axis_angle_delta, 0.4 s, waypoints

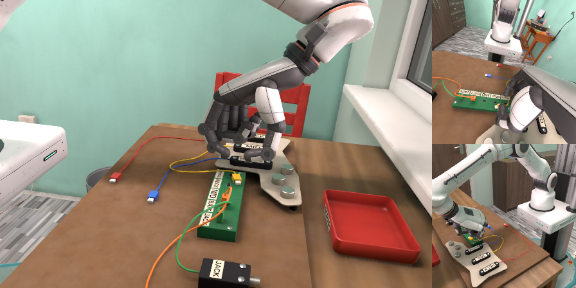R 589 42 835, -2 -32 -95, -96 27 -7, 11, tips 25 44 155, 25 90 157, 9 62 105, -14 57 94, -31 55 85. Base. Camera 621 -515 1106, -12 91 -40, 99 15 6

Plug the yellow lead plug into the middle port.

position: 0.0 -0.2 -0.9; rotation: -0.47 0.31 0.83 16.0; gripper: 1.2; thumb: 0.0 0.0 0.0; index: 0.0 0.0 0.0; middle: 0.0 0.0 -0.1; ring: 0.0 0.0 0.0; little: 0.0 0.0 0.0
base: 0.0 0.0 0.0
